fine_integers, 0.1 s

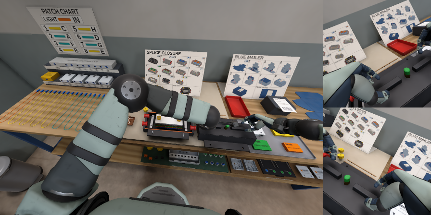R 457 -381 112, -1 46 -89, 100 -1 -1, 19, tips 13 17 105, 13 61 106, 5 36 62, -8 34 55. L 458 -223 114, 0 -46 -89, -100 0 0, 20, tips 13 -16 104, 13 -62 105, 6 -37 62, -8 -34 55. Base. Head 6 49. Camera 131 5 582, 65 7 -75, 10 -99 0
45732,-38128,11206,-19652,-19419,-4614,1928,1255,1681,10460,1268,6126,10551,532,3613,6238,-820,3400,5530,45776,-22287,11365,19512,-19601,4732,2049,1277,-1632,10417,1265,-6188,10525,566,-3694,6195,-813,-3391,5549,0,0,0,1031,8514

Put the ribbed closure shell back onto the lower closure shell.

45865,-38310,9850,-19654,-19412,-4617,612,1303,2400,10359,1352,5443,10449,531,3615,6146,-822,3409,5458,45872,-22306,9970,19522,-19593,4731,1285,1279,-1999,10418,1312,-5683,10475,567,-3696,6207,-811,-3391,5559,-3,-2,-3,1033,8514
